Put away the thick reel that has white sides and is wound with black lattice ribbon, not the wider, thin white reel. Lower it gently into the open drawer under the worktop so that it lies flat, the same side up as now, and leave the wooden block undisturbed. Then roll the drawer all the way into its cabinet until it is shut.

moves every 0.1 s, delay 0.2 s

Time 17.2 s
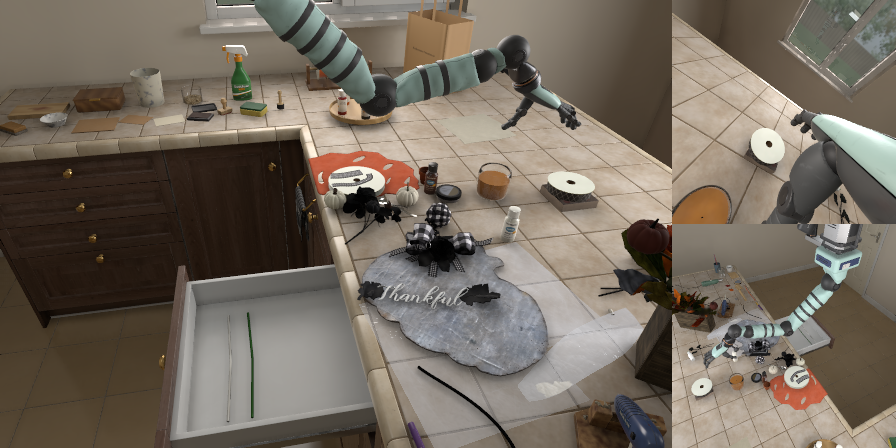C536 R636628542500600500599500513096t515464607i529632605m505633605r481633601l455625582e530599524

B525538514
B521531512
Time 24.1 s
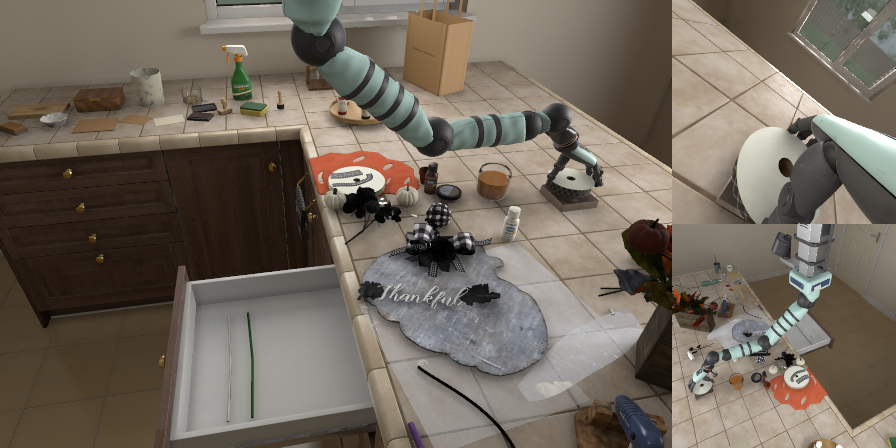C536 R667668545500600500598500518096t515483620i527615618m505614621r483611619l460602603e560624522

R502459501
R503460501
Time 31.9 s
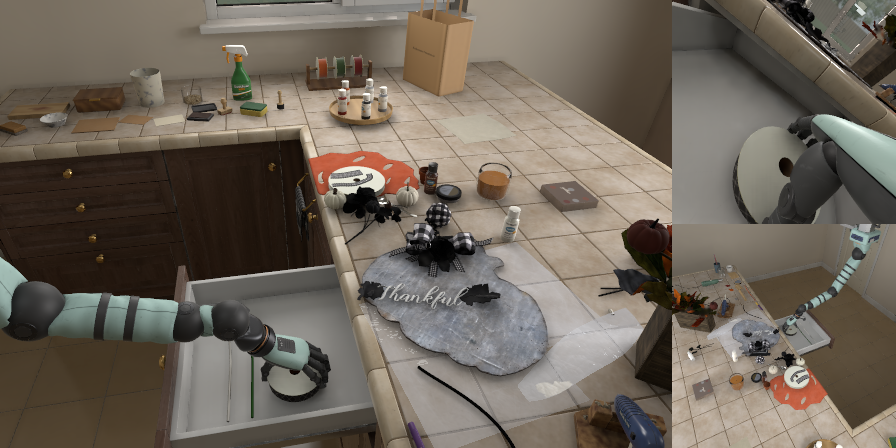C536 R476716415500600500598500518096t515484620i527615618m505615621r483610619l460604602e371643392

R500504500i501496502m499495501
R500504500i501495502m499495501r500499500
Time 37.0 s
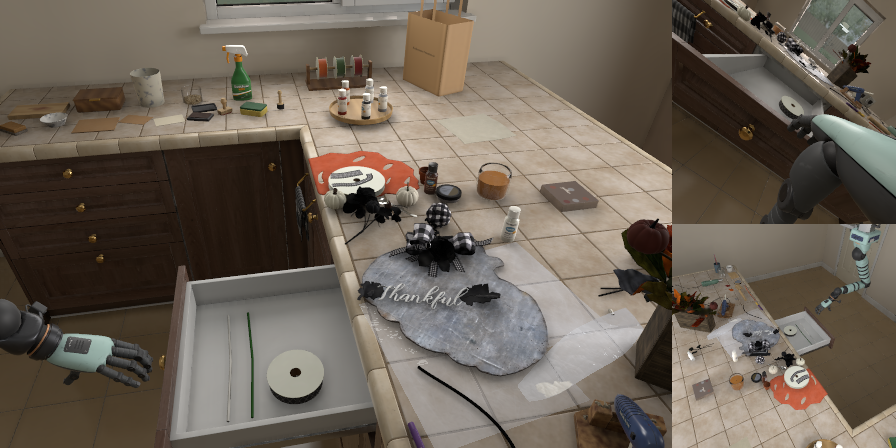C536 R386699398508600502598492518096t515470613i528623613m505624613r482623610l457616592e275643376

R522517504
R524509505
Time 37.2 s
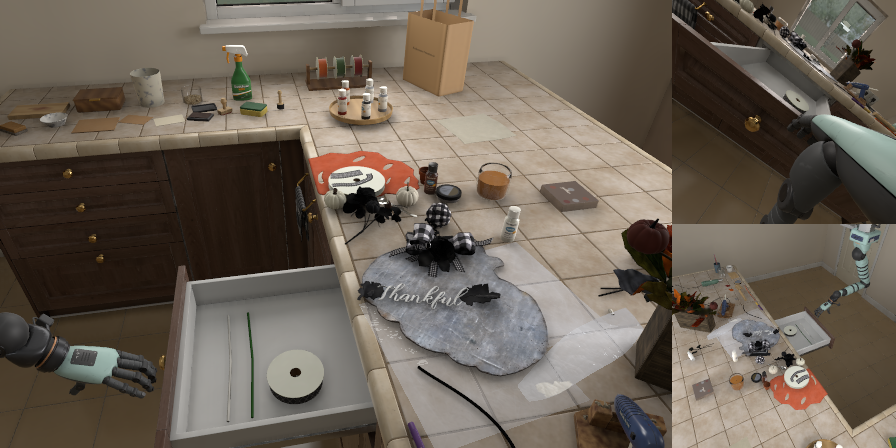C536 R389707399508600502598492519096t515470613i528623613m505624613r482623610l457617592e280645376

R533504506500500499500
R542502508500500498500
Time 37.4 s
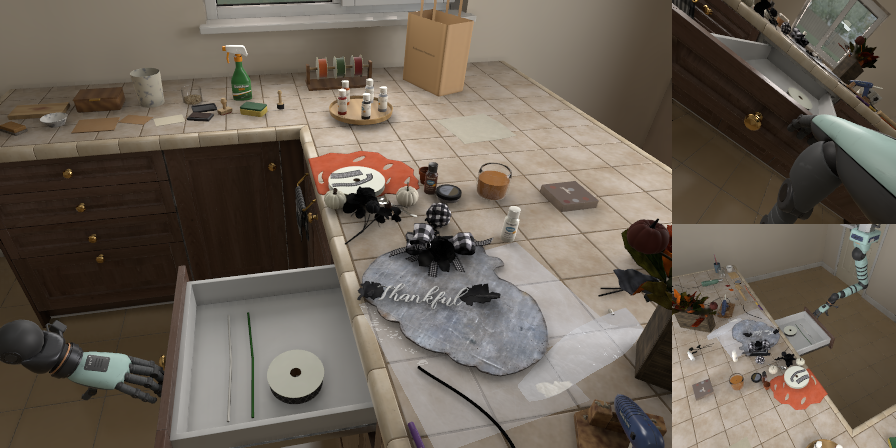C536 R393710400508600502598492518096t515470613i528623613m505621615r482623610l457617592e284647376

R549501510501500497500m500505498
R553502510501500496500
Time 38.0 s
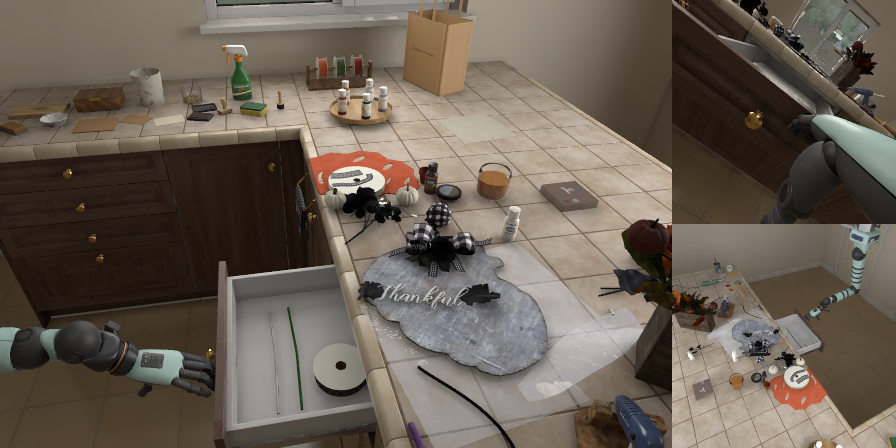C536 R420712405516599503597484518096t515470613i528623613m505621615r482623610l457617592e305655380

R554503510502500493500
R554502510501500493500m500506497
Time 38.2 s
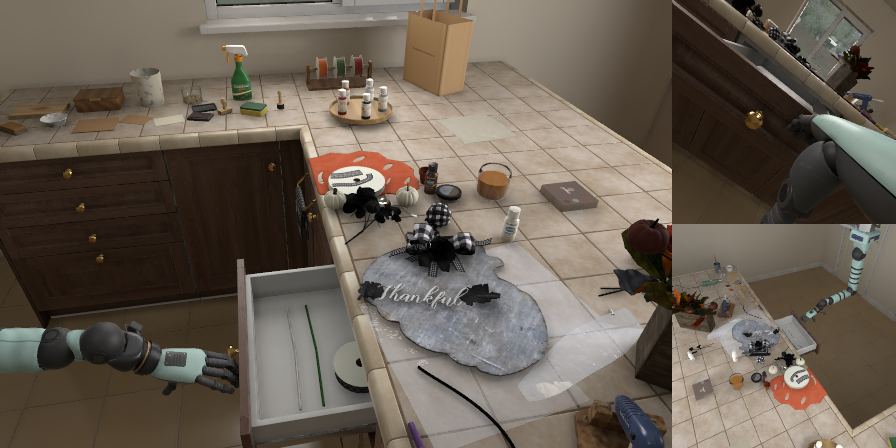C536 R431713407520598504596479518096t515470613i528623613m505622615r482623610l457617592e315656381

R554502511501500494500m500506497
R554501511501500495500
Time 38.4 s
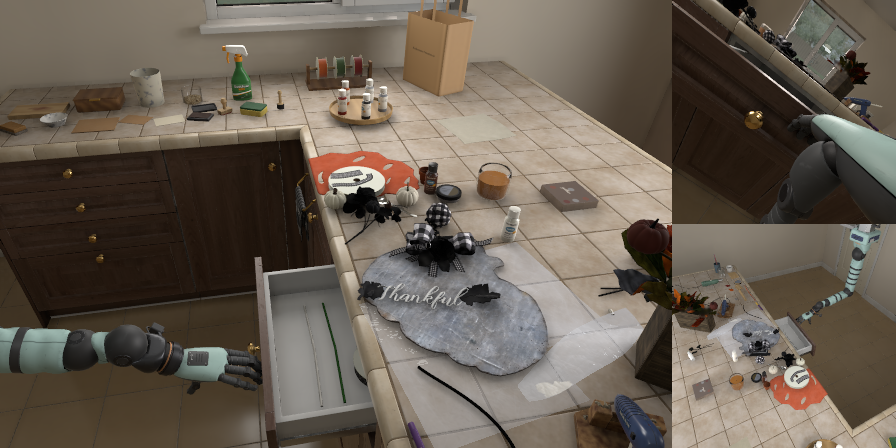C536 R446714409527596505595473518096t515470613i528623613m505623615r482623610l457617592e330656384

R554500511m500506497
R553499510500500498500i500501499m500507497
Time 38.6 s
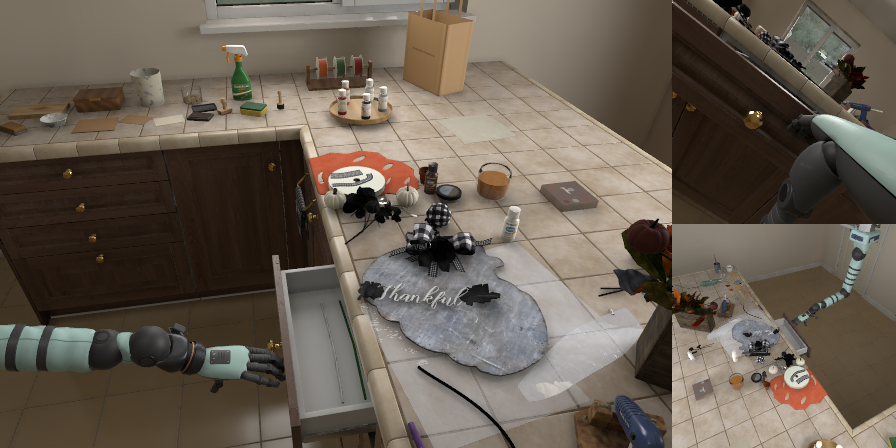C536 R455715411530595506594470517096t515470613i528622613m505623615r482623610l457617592e336655385

R548499509m500507497
R540499508
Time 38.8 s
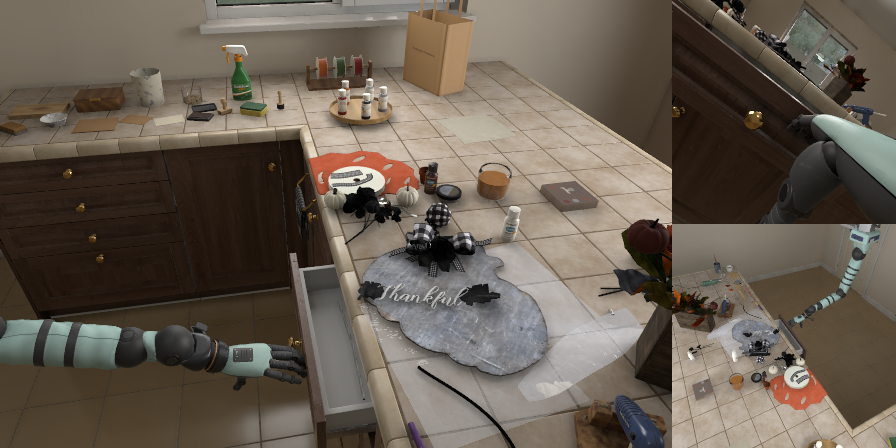C536 R466715413532595506593468517096t515470613i528622613m505623614r482623610l457617592e348653387

R530499506m500507497
R522499504m500506497
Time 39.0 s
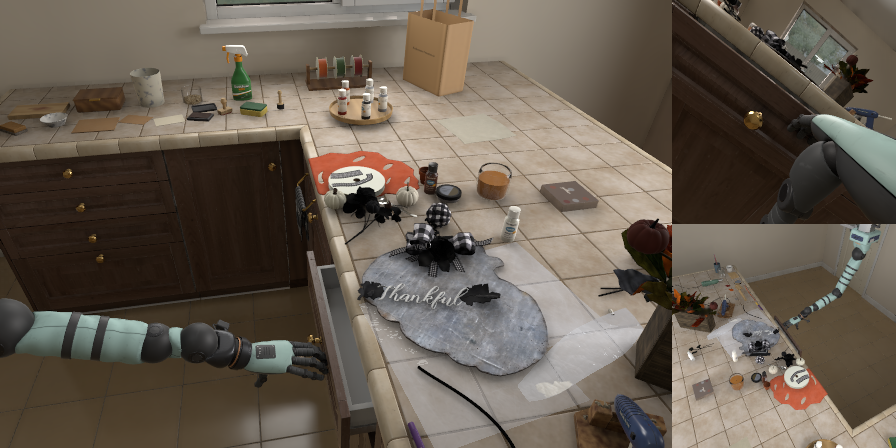C536 R479715416533594506593467517096t515470613i528623613m505624614r482623610l457617592e364647390

R517500503
R515499503
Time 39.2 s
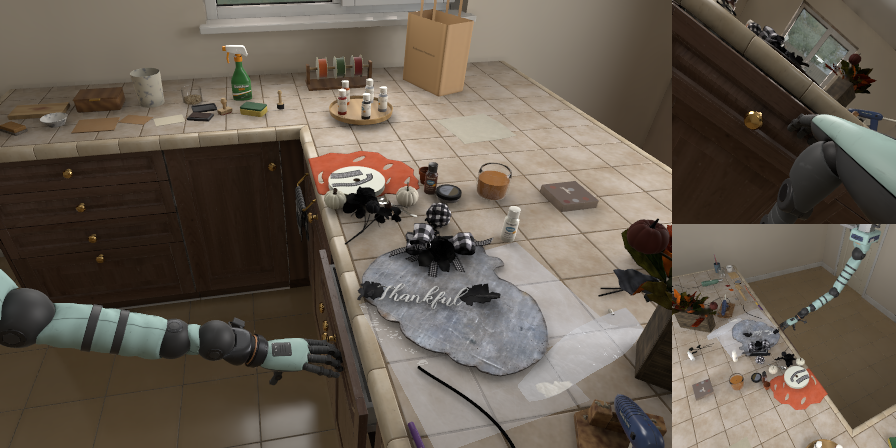C536 R484715417533594506593467517096t515470613i528623613m505625614r482623610l457617592e368645391

R510499502m500504498
hold
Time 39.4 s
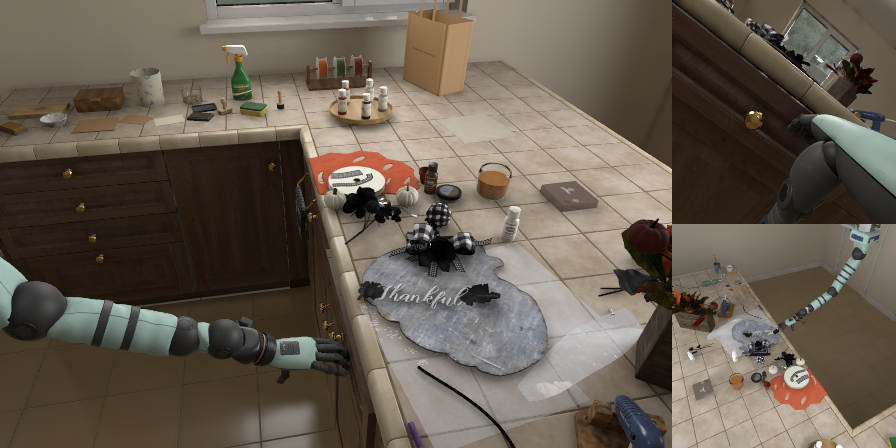C536 R488715417533594506593466517096t515470613i528623613m505626613r482623610l457617592e373642392

Rm500501500
Rm500499500
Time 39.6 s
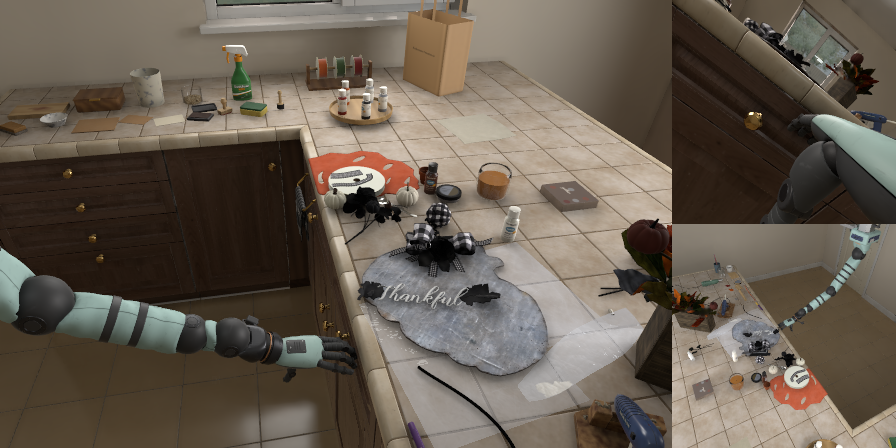C536 R491715418533594506592466517096t515470613i528623613m505627612r482623610l457617592e376640393

Rm500498501
R494500499m500498501
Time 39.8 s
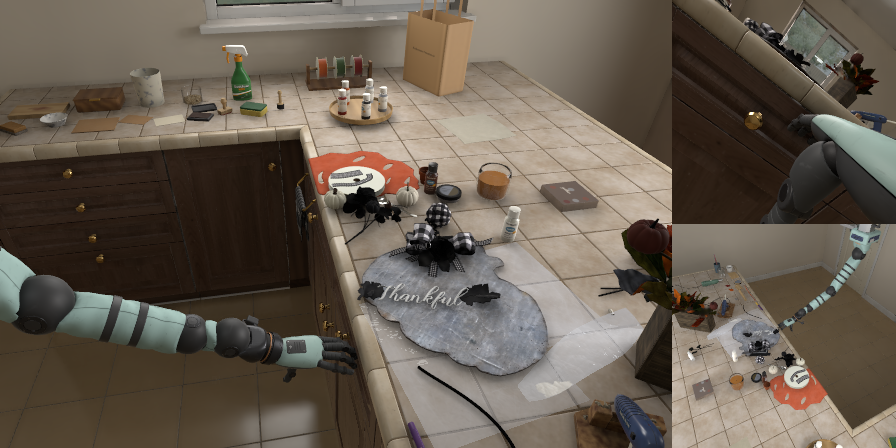C536 R491715418533594506592466517096t515470613i528623613m505628612r482623610l457617592e376640393

R485497497m500497502
R474496495m500498501
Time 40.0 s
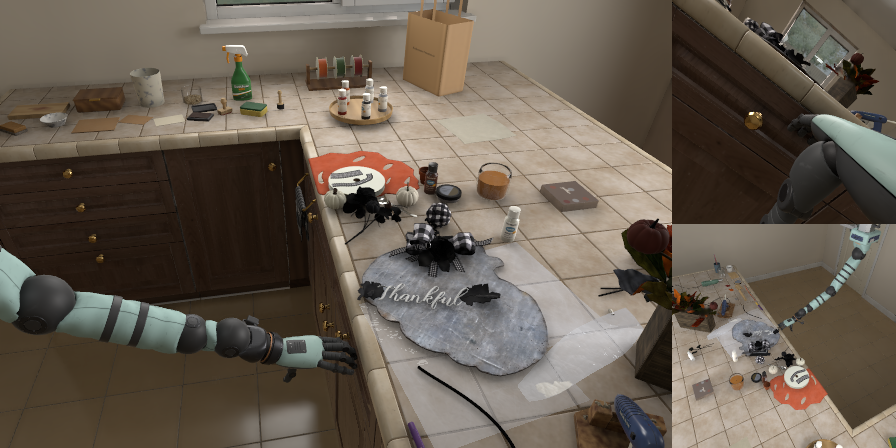C536 R490715418533594506593466517096t515470613i528623613m505627612r482623610l457617592e375641392

R468493494
R462491493
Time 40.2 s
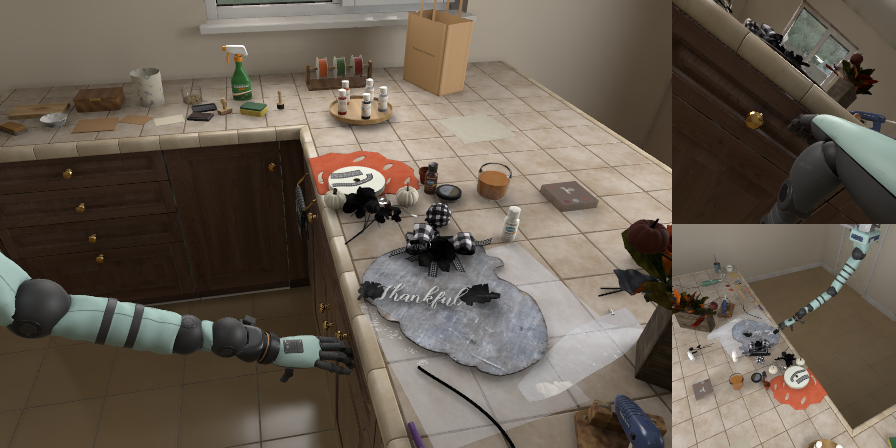C536 R486714417533594506593467517096t515470613i528623613m505625613r482623610l457617592e367645391

R458491492
R460492492
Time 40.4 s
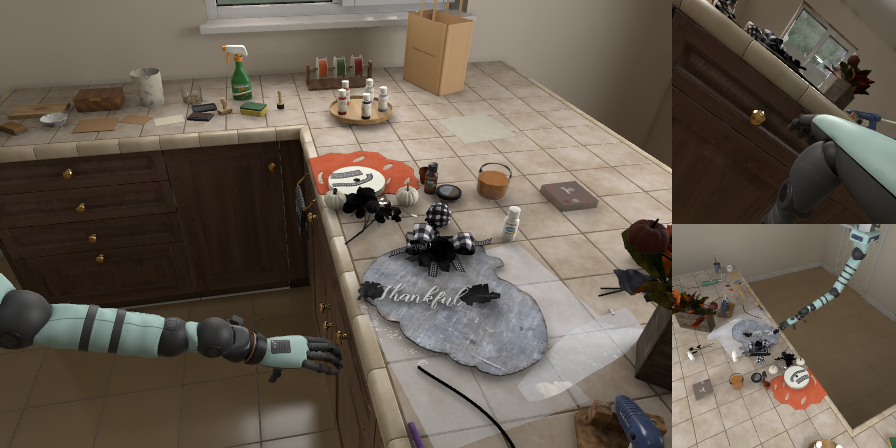C536 R479712416533594506593467517096t515470613i528623613m505624614r482623610l457617592e357650389

R466492493
R475493495
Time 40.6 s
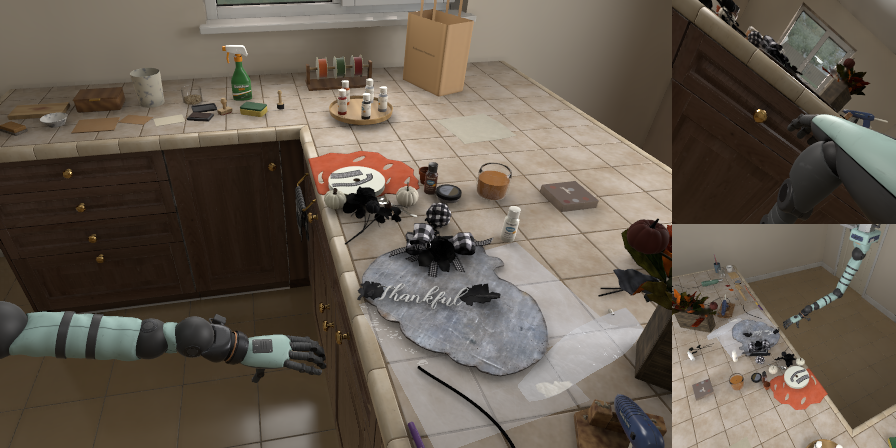C536 R471711414533594506593466517096t515470613i528623613m505624614r482623610l457617592e351652388

R482496496
R491498498
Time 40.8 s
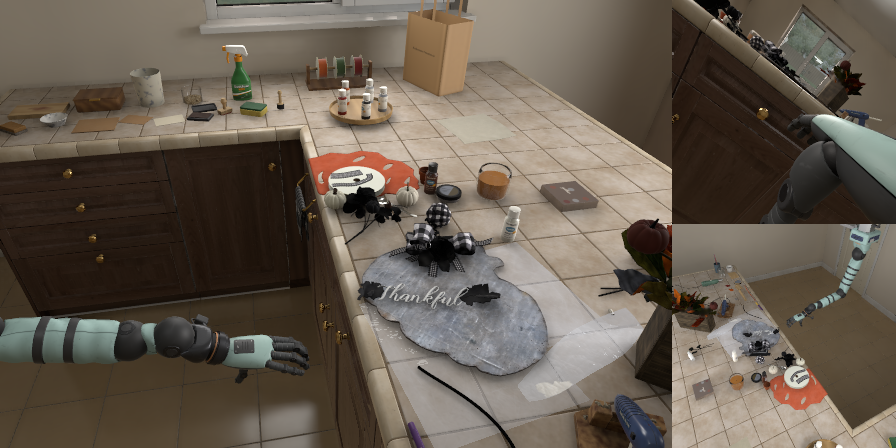C536 R464709413533594506593466517096t515470613i528623613m505624614r482623610l457617592e342654386

hold
hold
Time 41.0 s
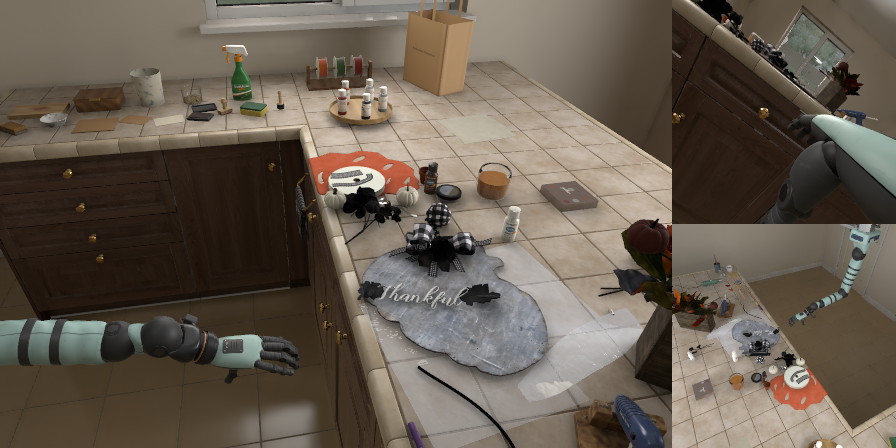C536 R459708412533594506593466517096t515470613i528623613m505624614r482623610l457617592e338655385

hold
hold
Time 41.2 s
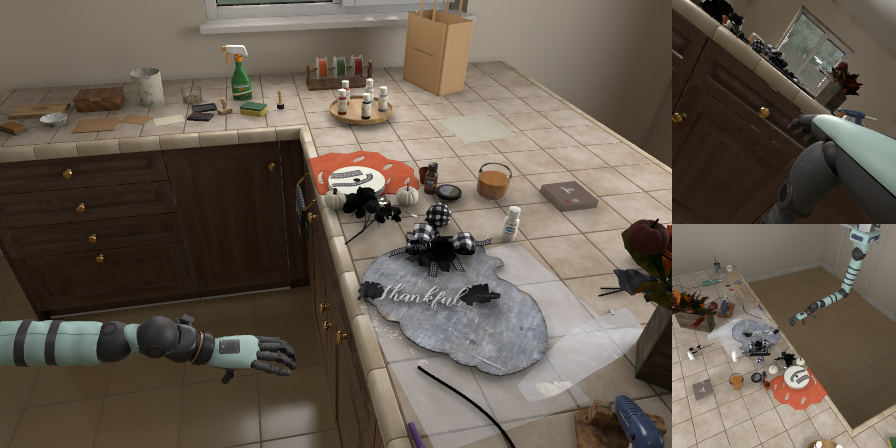C536 R459708412533594506593466517096t515470613i528623613m505624614r482623610l457617592e337655385

R500500500
hold
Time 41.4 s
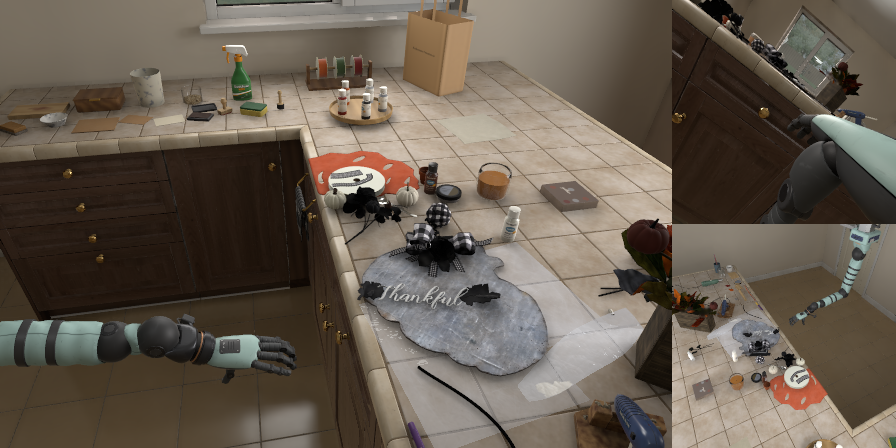C536 R459708412533594506593467517096t515470613i528623613m505624614r482623610l457617592e337655385

hold
hold
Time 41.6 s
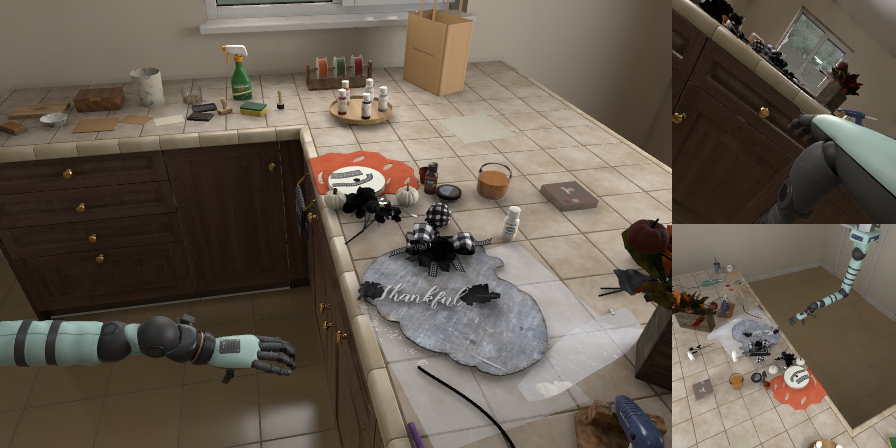C536 R459708412533594506593467517096t515470613i528623613m505624614r482623610l457617592e337655385

hold
hold
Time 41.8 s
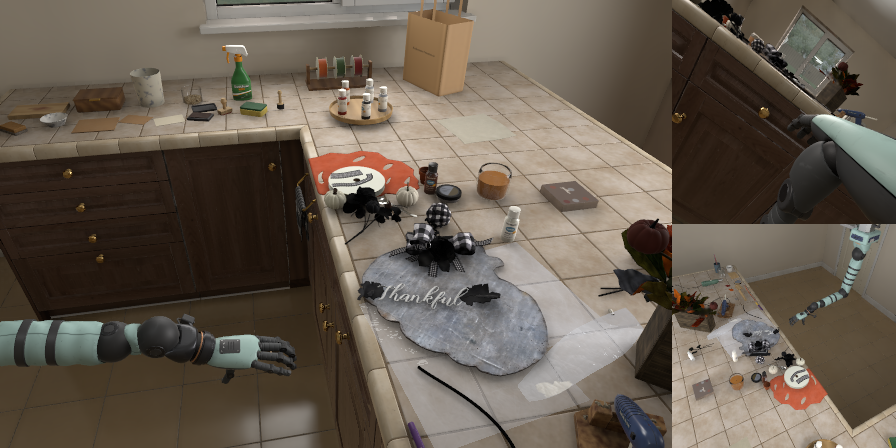C536 R459708412533594506593467517096t515470613i528623613m505624614r482623610l457617592e337655385

hold
hold
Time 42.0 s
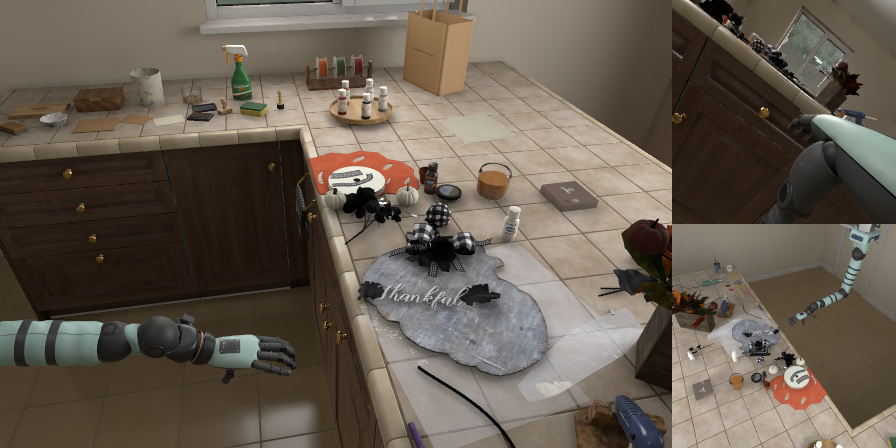C536 R459708412533594506593467517096t515470613i528623613m505624614r482623610l457617592e337655385

done
